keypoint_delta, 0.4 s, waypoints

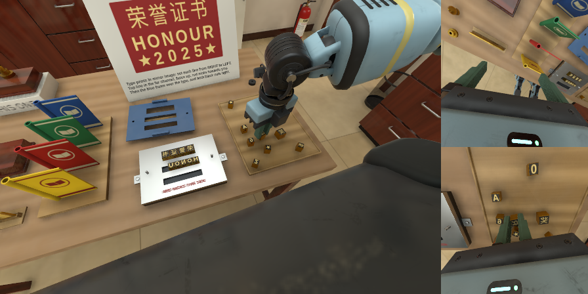R 116 384 288, 0 100 1, 87 0 49, 15. L -437 194 105, 0 100 0, 85 0 53, 110. Base. Head -20 58. Camera 427, 0 85 53, 100 0 0

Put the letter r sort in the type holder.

R466471486506500498492500502 L500500501502500498500500500 B500500500 E500500
